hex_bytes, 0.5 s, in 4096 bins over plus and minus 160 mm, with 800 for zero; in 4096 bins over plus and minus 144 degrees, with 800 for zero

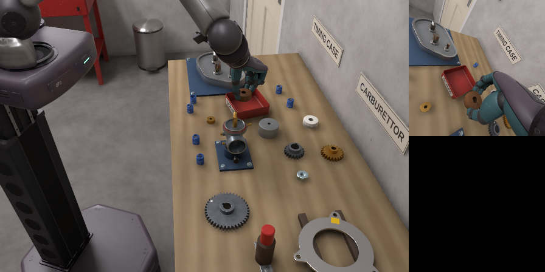R 102 562 851, 0 100 0, 65 0 76, 39, tips 15 19 124, 24 72 125, 6 72 125, -10 42 57, -22 41 52. Base. Camera 687, -1 65 76, 100 2 0

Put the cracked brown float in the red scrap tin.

96CB349FD802801789C1880080E8018008008008008008007FF80D7F3800800800800800800
